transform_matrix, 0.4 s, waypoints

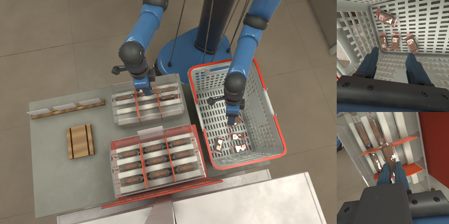R 579 -29 344, 9 23 -97, 84 51 20, 13. L 476 318 222, 20 29 -94, -90 -32 -29, 56. Base. Camera 828 198 1210, -23 -13 -96, -48 88 0
right matrix: -0.536 0.839 0.091 0.579 0.832 0.507 0.225 -0.029 0.143 0.196 -0.970 0.344; gripper: 0.013
left matrix: 0.381 -0.903 0.199 0.476 -0.904 -0.318 0.287 0.318 -0.196 -0.289 -0.937 0.222; gripper: 0.056
base: 0.000 0.000 0.000

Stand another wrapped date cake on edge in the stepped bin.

right matrix: -0.641 0.756 0.134 0.596 0.767 0.630 0.121 -0.052 0.007 0.180 -0.984 0.336; gripper: 0.012
left matrix: 0.607 -0.793 0.052 0.471 -0.774 -0.574 0.267 0.334 -0.182 -0.202 -0.962 0.191
